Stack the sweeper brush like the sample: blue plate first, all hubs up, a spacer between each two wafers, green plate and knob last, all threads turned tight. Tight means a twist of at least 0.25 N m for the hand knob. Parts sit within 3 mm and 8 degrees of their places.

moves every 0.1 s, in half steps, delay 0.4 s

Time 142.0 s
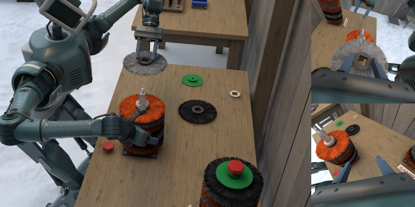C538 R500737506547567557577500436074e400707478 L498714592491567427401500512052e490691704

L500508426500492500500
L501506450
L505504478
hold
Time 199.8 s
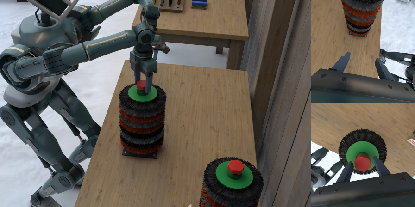C538 R496721555500600499565499424060e425684539 L497738621489583445402500519074e486701724

R500500500500388500500
R500500500500388500500
R500500500500390500500
R500500500500398500460
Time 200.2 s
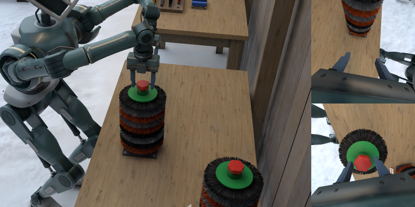C538 R496721555500600499600500495060e426687538 L497738621489583445402500519074e486701724

R500500500500432500460
R500500500500480500460
R500500500500540500460
R500500500500588502490
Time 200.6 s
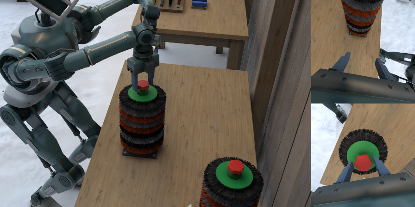C538 R496721555500600500573500568060e427689537 L497738621489583445402500519074e486701724

R500500500500610502490e496486506
R500500500498614500490
R500500500498612500500
R500500500500614500500
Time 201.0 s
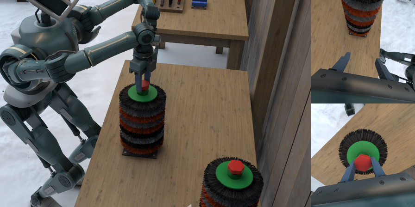C538 R496721555501600500560500580044e427690537 L497738621489583445402500519074e486701724

R500500500500614502500
R500500500500616502500
R502500500500614502500e497484510
R502500500500614502500
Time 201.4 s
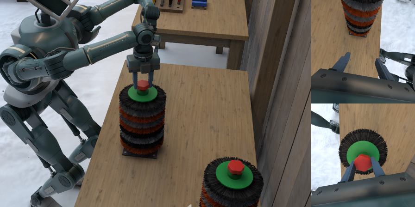C538 R496721555500600500600500503044e426687538 L497738621489583445402500519074e486701724

R502500500500614500500
R502500500500616500500
R502500500500616500500
R502500500500614500500
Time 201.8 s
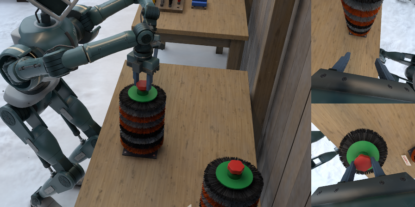C538 R496721555500600500571500429044e425684539 L496738621489583445402500519074e486701724

R502500500500612500500e497484512
R502500498500614500500
R502500498500614500500
R502500498500614500500
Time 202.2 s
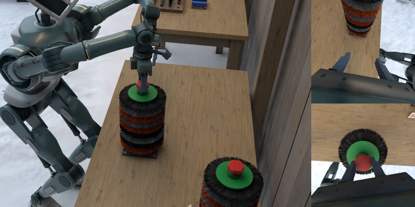C538 R495721555500600500506500400044e424683540 L497738621489583445402500519074e486701724

R502500498500614500500
R502500498498614500500
R502500498498614500500e497482516
R502500496498614500500
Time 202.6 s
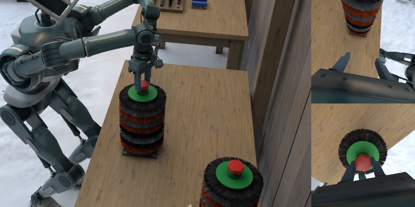C538 R495721555500600500431500427044e423680542 L497738621489583445402500519074e486701724

R502500496500614500500
R500500496500614500500
R500500496498614502500
R500500496498608502500e499482522
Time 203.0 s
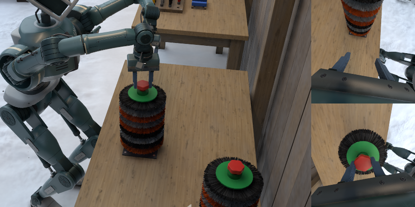C538 R496721555500600500400500500044e422677544 L497738621489583445402500519074e486701724

R500500496500570502500
hold
R500500498500504500500
hold
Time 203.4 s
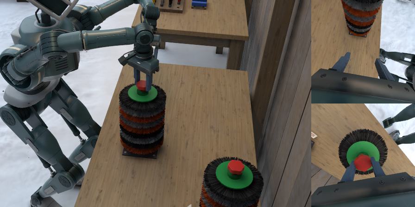C538 R496721555501600500432500573044e421674547 L497738621489583445402500519074e486701724

hold
R500500498500498500516
R500500498500492500500
R500500498500454500500
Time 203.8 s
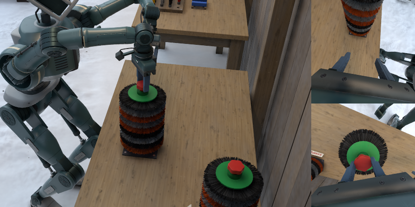C538 R496721555500600500458500591044e421672549 L497738621489583445402500519074e486701724

R500500500500414500500
R500500500500392500500
R500502500500388500500
R500500500500388500500
R500500500500388500500
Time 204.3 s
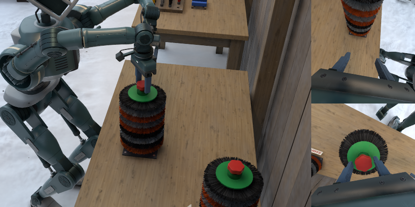C538 R496721555500600500446500584060e421673548 L497738621489583445402500519074e486701724

R500500500500388500500e504512492
R500500500500388500500
R500500502500390500500
R500500500500388500500
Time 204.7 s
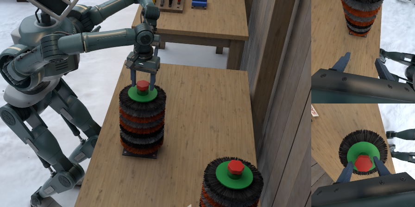C538 R496721555500600500402500522060e422676545 L497738621489583445402500519074e486701724

R500500500500390500500
R500500500500390500500
R500500500500388500500e504510494
R500500500500388500500
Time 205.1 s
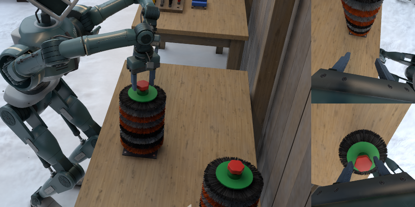C538 R496721555500600500417500444060e423679543 L497738621489583445402500519074e486701724

R500500500502388500500
R500502500502388500500
R500500500500388500500
R500500500500388500500e502506498
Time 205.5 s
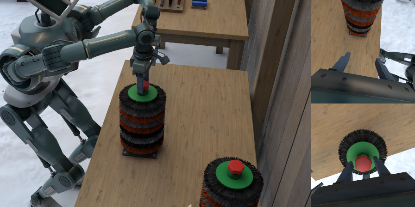C538 R496721555500600500482500402060e424682541 L497738621489583445402500519074e486701724

R500500500500390500500
R500500500500390500500
R500500500500388500500
R500500500500390500500
